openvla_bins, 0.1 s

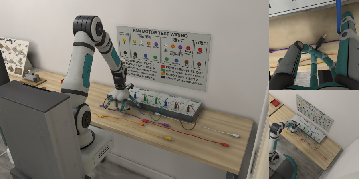R -72 122 1469, 5 88 47, -8 47 -88, 0, tips 0 -7 134, 100 -32 140, 5 4 136, -5 4 137, -102 -33 139. Base. Camera 814, -5 -88 -46

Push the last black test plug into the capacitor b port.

126 119 123 128 128 128 18 128 128 128 126 129 130 128 128 128 128 128 128 128 128 128 128 128 128
